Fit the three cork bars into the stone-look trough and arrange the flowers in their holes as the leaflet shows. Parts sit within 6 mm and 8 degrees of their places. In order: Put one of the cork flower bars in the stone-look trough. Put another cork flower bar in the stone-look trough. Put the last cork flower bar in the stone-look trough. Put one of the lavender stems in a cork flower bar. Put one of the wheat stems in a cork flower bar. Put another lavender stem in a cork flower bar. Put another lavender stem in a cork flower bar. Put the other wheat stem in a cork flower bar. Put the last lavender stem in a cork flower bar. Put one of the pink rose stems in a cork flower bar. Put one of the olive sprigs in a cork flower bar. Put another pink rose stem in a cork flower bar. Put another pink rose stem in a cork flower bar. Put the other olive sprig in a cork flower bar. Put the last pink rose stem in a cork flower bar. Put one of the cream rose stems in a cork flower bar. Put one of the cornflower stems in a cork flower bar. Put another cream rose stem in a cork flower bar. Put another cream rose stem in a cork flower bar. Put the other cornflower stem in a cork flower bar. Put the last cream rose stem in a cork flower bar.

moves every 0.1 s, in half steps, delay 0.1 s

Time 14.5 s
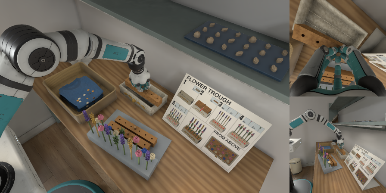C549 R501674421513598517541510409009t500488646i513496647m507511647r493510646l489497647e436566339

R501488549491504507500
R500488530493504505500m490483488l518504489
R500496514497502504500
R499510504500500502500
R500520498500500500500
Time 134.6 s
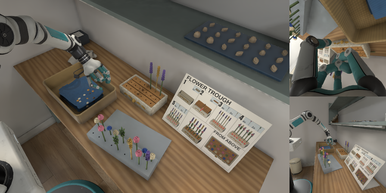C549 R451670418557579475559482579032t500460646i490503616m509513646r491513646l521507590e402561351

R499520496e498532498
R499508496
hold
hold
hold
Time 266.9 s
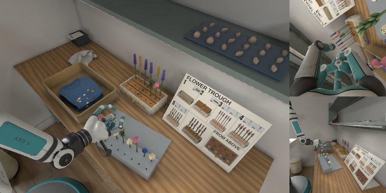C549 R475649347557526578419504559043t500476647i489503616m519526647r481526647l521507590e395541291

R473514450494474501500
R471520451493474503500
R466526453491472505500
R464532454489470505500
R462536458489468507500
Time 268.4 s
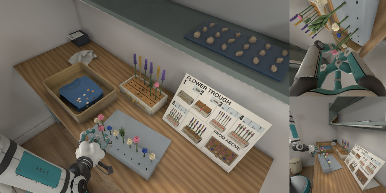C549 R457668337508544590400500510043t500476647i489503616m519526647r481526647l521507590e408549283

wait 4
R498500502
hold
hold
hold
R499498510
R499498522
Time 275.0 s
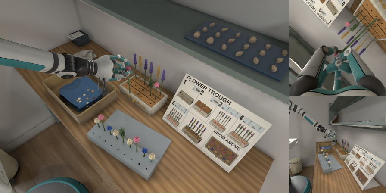C549 R487626398581542542456496590025t500486648i489503616m515520646r486519646l521507590e380539311

R531514555500520502500
R536518562500524502500
R539524566502528502500
R544534571502528502500
R549542570500528502500
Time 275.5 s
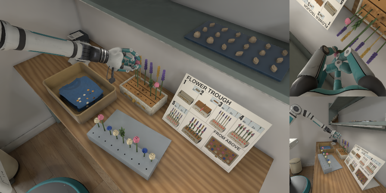C549 R496631414587544524476495597025t500486648i489503616m515520646r486519646l521507590e388549326

R544550557498524502500
R537552538496518499500
R524544518496510497500
R510536501
R503532496500500498500
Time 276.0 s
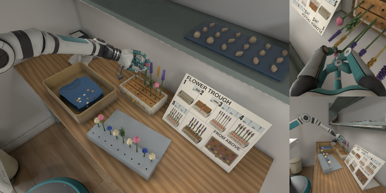C549 R506645425589545507493499600025t500486648i489503616m515520646r486519646l521507590e398570345

R501528496
R500516498
hold
R499498496
hold
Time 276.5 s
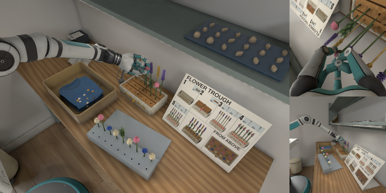C549 R506650425589544507493499600025t500486648i489503616m515520646r486519646l521507590e399573347

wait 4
R501496494
hold
hold
hold
R501502494
R503504492
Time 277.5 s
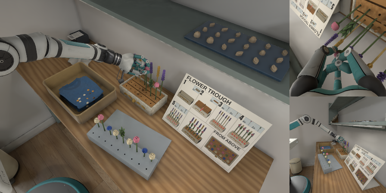C549 R506650425589544507493499600025t500486648i489503616m515520646r486519646l521507590e399573346

R503506492
R501508494
R499508496
R498506498
R498506498
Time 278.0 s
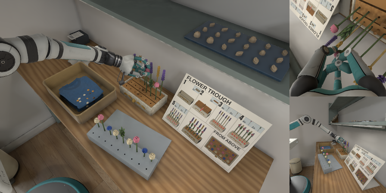C549 R507652424589544507493499600025t500486648i489503616m515520646r486519646l521507590e400574346

R501506496
R501504496
R501502496
R498500498
hold
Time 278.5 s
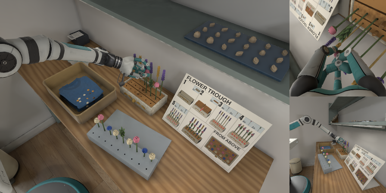C549 R507654424589544507493499600025t500486648i489503616m515520646r486519646l521507590e400575347

hold
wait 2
R500502498
R498506500498500498500
R498510502
R498514502
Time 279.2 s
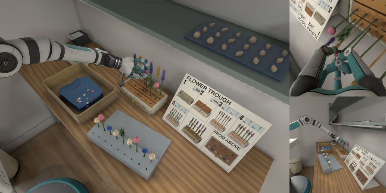C549 R506655424590544507493499600025t500486648i489503616m515520646r486519646l521507590e400575348

R498520498
R498520498
R501520496498500500500
R501518496
R501516496
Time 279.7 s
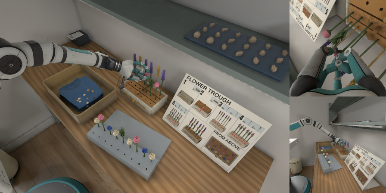C549 R506662425590543506493501600025t500486648i489503616m515520646r486519646l521507590e401579350

R500510498
R498506498
R499504496
hold
hold
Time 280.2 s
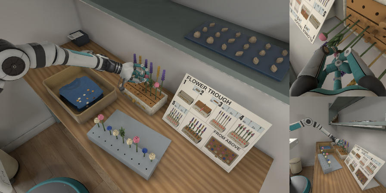C549 R506664425590543506493501600025t500486648i489503616m514520646r486519646l521507590e401581350

hold
Rt500496500m502502500r498502500
hold
R500498498t500496500
Rt500495500m501502500r499502500
Rm502503500r498502500
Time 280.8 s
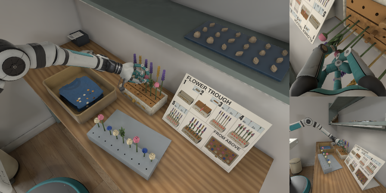C549 R506665425590543506493501600032t500481648i489503616m516522646r485521646l521507590e401581350

Rt500496500m502503500r498503500
Rt500495500m502503500r498503500
Rr498504501
Rt500497500r498503501
Rt500499499
Rt500500499
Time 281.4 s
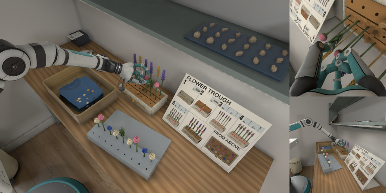C549 R506665425590543506493501600044t500475647i489503616m519526646r481526647l521507590e401581350

Rt500501499
R497498495
R482496495
R466496495
R458494494
R453494491
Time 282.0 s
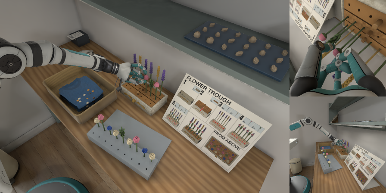C549 R500664424590543507492501600043t500475647i489503616m519526646r481526647l521507590e398577350

R442496482500502500500
R431496472500506500500
R421496460500508500500
R417498448500510500500
R418498440500510500500
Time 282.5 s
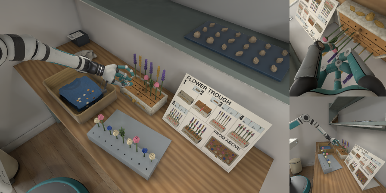C549 R482664417590543503496501600043t500475647i489503616m519526646r481526647l521507590e391569348

R418498436500512502500
R421500432500514502500
R423500428500514500500
R426500427500514500500
R428502425500514502500
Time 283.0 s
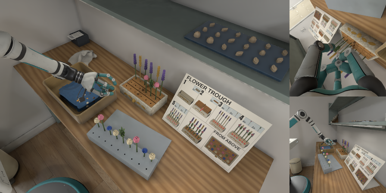C549 R458664397590543492508500600043t500475647i489503616m519526646r481526647l521507590e379557342

R430502421500514502500
R433502418500514500500
R437504416500516500500
R447506416500516500500
R467506422500514500500
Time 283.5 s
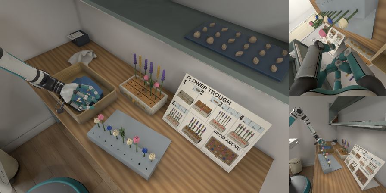C549 R441665377588544482520500598043t500475647i489503616m519526646r481526647l521507590e372551338

R487508434500512500500
R509508453
R524508471
R531506480
R530504488
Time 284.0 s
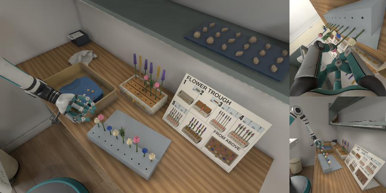C549 R441668364587543477526500597043t500475647i489503616m519526646r481526647l521507590e372549335

R517502492
R505498497
hold
hold
hold
R511498495500502500500
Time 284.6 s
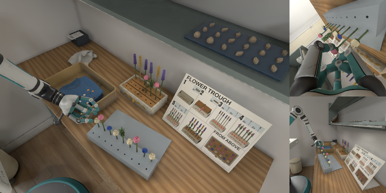C549 R445668363587544477526500597043t500475647i489503616m519526646r481526647l521507590e375550335

R521498493
R526498490
R524496489
R521496491
R517498492
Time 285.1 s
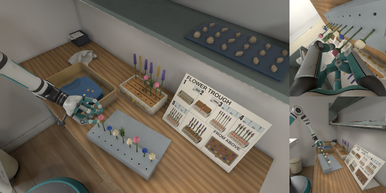C549 R450668361587543476527500596043t500475647i489503616m519526646r481526647l521507590e378550334

R515500494
R511498495
R505498497
hold
hold
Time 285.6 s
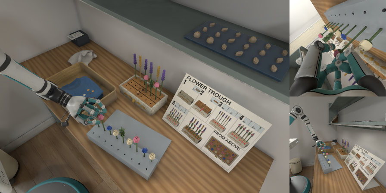C549 R453668361587543476527500596043t500475647i489503616m519526646r481526647l521507590e379550333

Rt500504501m498498501r501498501
Rt500504500r502497500
Rt500505500m498498500
Rt500505500m498496499r503496499
Rt500505500m498496499r503496499
Rt500505499m498497499r503496499
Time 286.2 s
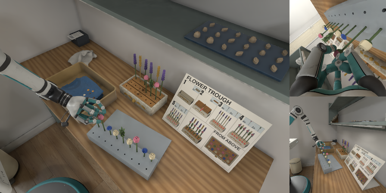C549 R453668361587543476527500596032t500483647i489503616m516522646r484522646l521507590e379550333

Rt500506499m497497499r503496499
Rm497497499r503496499
Rt500505499m498497499r503496499
Rt500506498m498497499r503496498
hold
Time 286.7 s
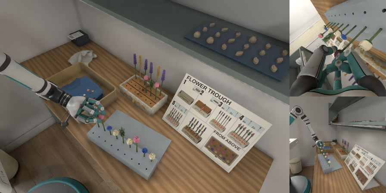C549 R453668361587543476527500596025t500485648i489503616m514520646r487519646l521507590e379550333

hold
Rm498497499
hold
R500500498
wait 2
R501498494
R499492490
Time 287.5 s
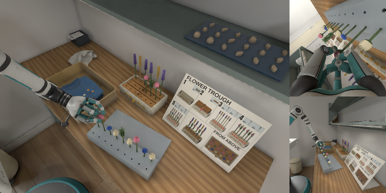C549 R453668361587543476527500596025t500485648i489503616m514519646r487519646l521507590e379550333

R499478492
R501462494
R501454496
R500452498
R500452498
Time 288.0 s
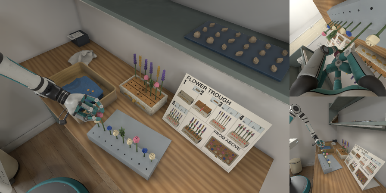C549 R453659360587544476527500596025t500485648i489503616m514519646r487519646l521507590e376545326

R504454503
R517454523502496502500
R530456543502490502500
R542460561500486502500
R549464578500482502500
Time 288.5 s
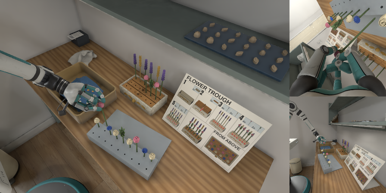C549 R458647367587545480522500598025t500485648i489503616m514520646r487519646l521507590e374542320

R553468584502480500500
R555474583502478500500
R555478583502478500500
R555482585502478500500
R554486587502476498500
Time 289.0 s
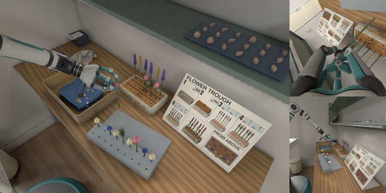C549 R471641389589546495505500600025t500486648i489503616m514520646r487519646l521507590e379545325

R552488588502476498500
R552492588502476498500
R554496587502476498500
R552502586502476498500
R550508586502476500500
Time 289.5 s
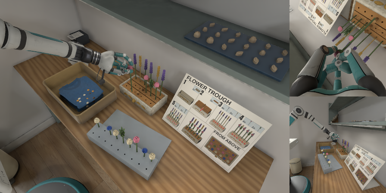C549 R487638415588545515484499599025t500486648i489503616m514520646r487519646l521507590e387553333

R542520573500478500500
R533528555500482498500
R518532531502490498500
R505534511
R500532500
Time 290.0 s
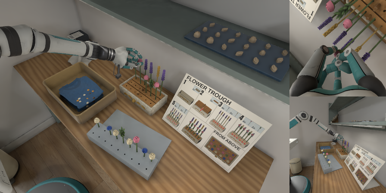C549 R497645433585545529468499595025t500486648i489503616m514520646r487519646l521507590e395565342

R499528496
R501516496
R501506496500498500500
hold
hold
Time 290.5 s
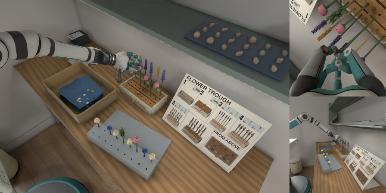C549 R497651433584544530467499594025t500486648i489503616m514520646r487519646l521507590e396567343

hold
R496500497
R492504497
R495506495
R497506495
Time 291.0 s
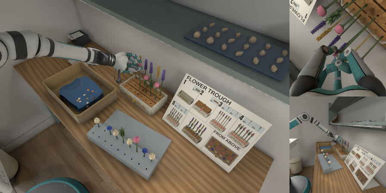C549 R496651433584544530467498594025t500486648i489503616m514520646r487519646l521507590e396567343

R499506496
R498506498
R499506496
R501504496
R501504496
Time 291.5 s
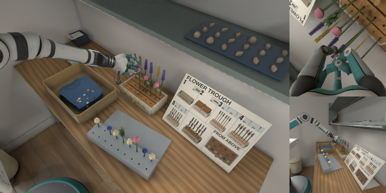C549 R496654433584544530467499594025t500486648i489503616m514520646r487519646l521507590e396568344

R500504498
hold
hold
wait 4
R501502496
R501506496
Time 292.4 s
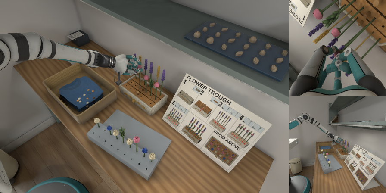C549 R496655433584544530467498594025t500486648i489503616m514520646r487519646l521507590e397569344

R503510496
R503514496500500502500
R501518496
R500520498
R500520498
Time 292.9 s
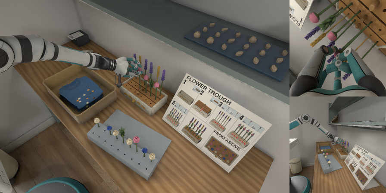C549 R496659433584545530467499594025t500486648i489503616m514520646r487519646l521507590e397570345

R501518496
R501514496
R499510496
R498506498
R500504498
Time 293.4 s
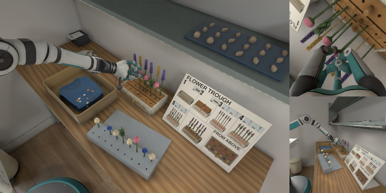C549 R496664433584545530467498594025t500486648i489503616m514520646r487519646l521507590e398573347

hold
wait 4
R499496496
hold
hold
hold
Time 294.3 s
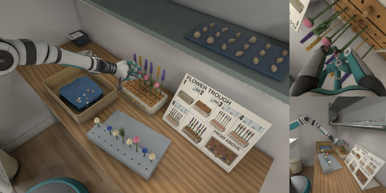C549 R496664433584545530467498594025t500486648i489503616m514520646r487519646l521507590e399573347

Rt500496500m502502500r498502500
hold
Rt500496500
Rt500495500m501502500r499502500
Rt500495500m501503500r499502500
Rt500495500m502503500r498503500
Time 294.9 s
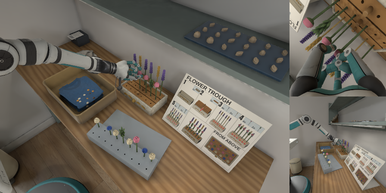C549 R496664433584545530467498594034t500478648i489503616m516522646r485521646l521507590e399573347

Rt500495500m502503500r498503500
Rm502503501r497503501
Rt500499499r497503501
hold
Rt500502498r499502500
Rt500501499
R497498495
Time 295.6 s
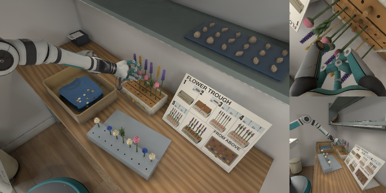C549 R496664433584545530467498594043t500476647i489503616m519526647r481526646l521507590e399573347

R485496492
R470496486
R460496482
R454496479
R452494469500504500500
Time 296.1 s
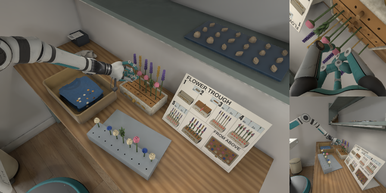C549 R488664430584545530467498594044t500476647i489503616m519526647r481526646l521507590e394568345

R448496452500508498500
R445496434500514498500
R447496418500518498500
R453496408501520496500
R457498405501522496500
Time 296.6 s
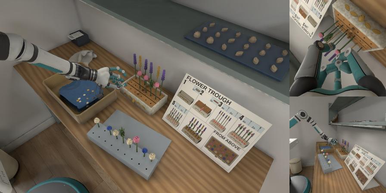C549 R473663411588543519479499598044t500476647i489503616m519526647r481526646l521507590e387559340

R463500404501522496500
R466502402501522494500
R470502399499524494500
R474502399499524496500
R478504398501524496500
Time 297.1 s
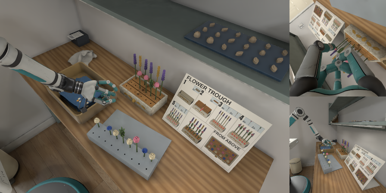C549 R464664384592539501500499600044t500475647i489503616m519526647r481526646l521507590e382553335

R480504398501526496500
R486506397499526496500
R494510398499524496500
R506514404498522498500
R516516415498518500500
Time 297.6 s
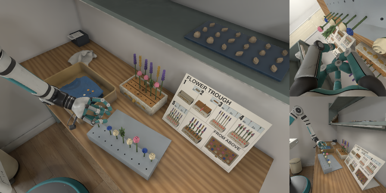C549 R461666356591536480521499598044t500475647i489503616m519526647r481526646l521507590e384551332

R525516441500512500500
R531514466500506502500
R533510480
R530504488
R517500494
